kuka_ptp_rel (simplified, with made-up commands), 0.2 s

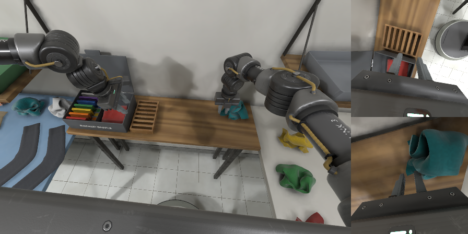R joints 77 5 -99 34 -75 -1 120, 645 -195 33, 0 -5 -100, 0 -100 5, 25. L joints 100 49 -109 119 -59 -6 69, 502 255 191, 21 -25 -94, -98 -5 -20, 38. Torso joints 794. Base. Head 6 54. Camera 123 8 679, 58 6 -81, 10 -99 0

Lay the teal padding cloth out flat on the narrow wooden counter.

R: PTP_REL {A1 -0.67, A2 -1.09, A3 -0.74, A4 -2.51, A5 0.84, A6 0.74, A7 -1.16}
L: PTP_REL {A1 -0.01, A2 0.06, A3 -0.01, A4 0.00, A5 0.02, A6 0.01, A7 -0.06}
